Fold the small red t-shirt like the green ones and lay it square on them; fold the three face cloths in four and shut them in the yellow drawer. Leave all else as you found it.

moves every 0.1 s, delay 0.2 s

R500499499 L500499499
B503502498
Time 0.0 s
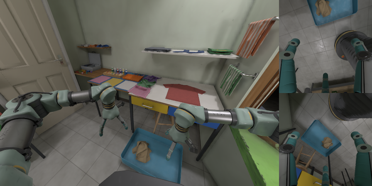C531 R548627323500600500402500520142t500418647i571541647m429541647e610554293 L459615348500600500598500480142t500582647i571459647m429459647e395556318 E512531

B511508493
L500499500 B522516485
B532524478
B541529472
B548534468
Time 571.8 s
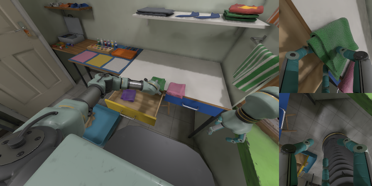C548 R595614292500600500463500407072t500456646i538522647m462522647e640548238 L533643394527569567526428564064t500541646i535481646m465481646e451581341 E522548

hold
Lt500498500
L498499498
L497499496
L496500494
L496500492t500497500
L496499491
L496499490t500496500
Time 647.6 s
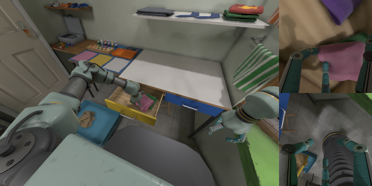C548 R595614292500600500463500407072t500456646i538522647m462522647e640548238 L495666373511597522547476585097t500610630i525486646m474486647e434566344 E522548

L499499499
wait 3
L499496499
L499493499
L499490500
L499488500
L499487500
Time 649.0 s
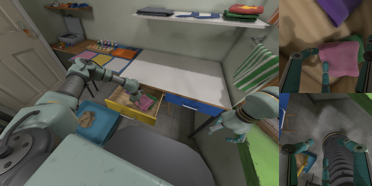C548 R595614292500600500463500407072t500456646i538522647m462522647e640548238 L494660373511597522546476585097t500610630i526486646m474485647e432562344 E522548

hold
hold
R494499505501500500500t500504500i496498500m504498500 L498498500t500479513
R488500512502500499500t500512500i490494500m510494500 L498497501t500460517
R480501521503500499500i490494500m510494500 L497496502501500499500
R475501526503500498500t500512500i489494500m511494500 L497496503t500474505
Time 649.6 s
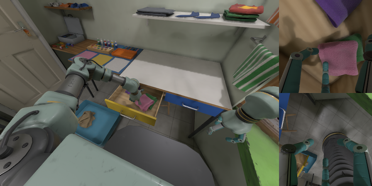C548 R595614293500600501463500407071t500456646i537522647m463522647e640548239 L494660373511597522546476585094t500607633i526486646m474485647e432562344 E522548

R471501529503500499500t500511500i489494500m511494500 L496495503501499499500t500481500
R471501530504500498500t500511500i489494500m511494500 L497494503t500480500
R471501530504500499500t500511500i489493500m511494500 L497494503501499499500t500481500
R471501530504500498500t500511501i489493500m511493500 L497494503t500485500
R471502530504500499500t500504500i497498499m502499499 L496494503t500488500
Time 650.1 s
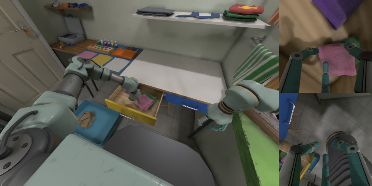C548 R584615304502600505463505407035t500475646i522513647m478513647e634549254 L493658374512597523545474585063t500559646i526486646m474485647e430561343 E522548

R472502530504500498500t500506497i491495495m509494495 L496494503501499500500t500488500
R472502530504500499500t500504500i496498500m503498500 L497495503t500488500
R473503529504501498500t500507498i492496497m508495497 L497496502t500488500
R473505530505501498500t500512495i486492492m514492492 L497496502501500499500t500496499i494503498m506503498
R474507530505501498500t500501501i501500501m500500501 L497497502t500498500i500499500m500499500
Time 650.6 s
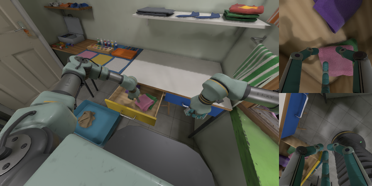C548 R572616319505599511463512408010t500486645i511506645m489506645e624551270 L491656376512596524544473586048t500538647i526486646m474485647e429560343 E522548

R474507530505501498500t500503499i496498498m504498498 L498498502t500498500m499499500
R474508530505501498500t500498501i501501501m499501501 L498498501501499500500i503498501
R474508530505501498500t500498501i503502502m497502502 L498498501
R474508530505501499500 L498498501
R475508529505501499500 L497498502501500500500
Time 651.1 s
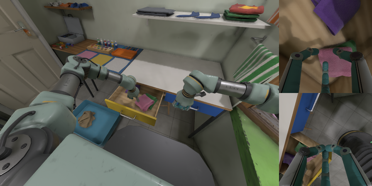C548 R561619332508598516462518409001t500491645i507504644m493504644e612553283 L490656377513596525544472585043t500531646i524485646m475485646e428560343 E522548

R475508530505501498500
R475508530505501498500 L498498501
R474508530505501498500 L498498501501500499500
R475508529505501498500 L498498502
R474508529505500498500 L498498501
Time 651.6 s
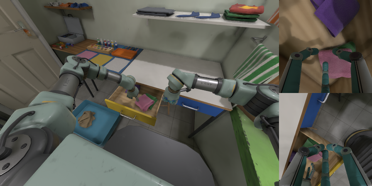C548 R548624348511596524461526412007t500488646i510506646m490505646e598557293 L489655379513596526543471585044t500530646i525485647m474485646e427559342 E522548

R475507530505500498500 L498498501501499500500
R475508530505501498500 L498498501
R477510530505501498500 L498498501
R480514528505501498500 L499499501501500500500
R487519527505500499500 L499500501
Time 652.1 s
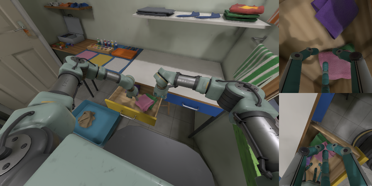C548 R536628362515594530461534414007t500488646i510506646m490506646e581561300 L488655380514595528542469585044t500530646i525485647m474485646e426560342 E522548

R492525526504500499500 L499501500502500499500
R497528525504500499500 L499501500
R497530524504500499500 L499502499502500499500
R498531523504500499500 L499502500
R499532521504500499500 L499503499
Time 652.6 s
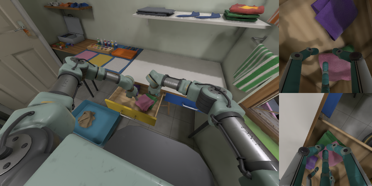C548 R530638376517592536461539417007t500488646i510506646m490506646e566569303 L488656381514595529542467585044t500530646i525485647m474485646e425560341 E522548

R500530515504500498500 L499504500501500500500
R501527510 L500504499
R501520505 L500503499
R501514502
R501507499501500500500 L500500499
